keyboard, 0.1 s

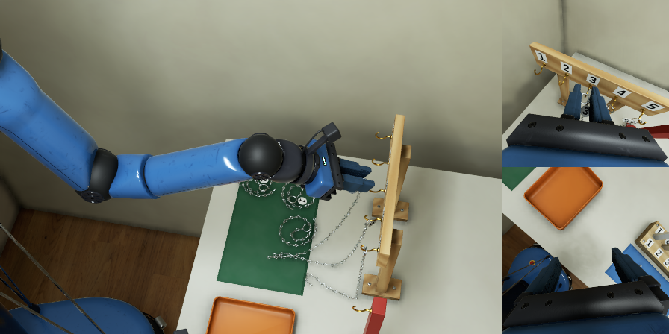R -173 1322 356, 37 92 11, 65 -18 -74, 94. L 169 1150 680, 84 53 10, 12 0 -99, 19. Camera 1422, -3 85 53, 100 3 0

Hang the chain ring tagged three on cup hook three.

L> d4 f3 x2
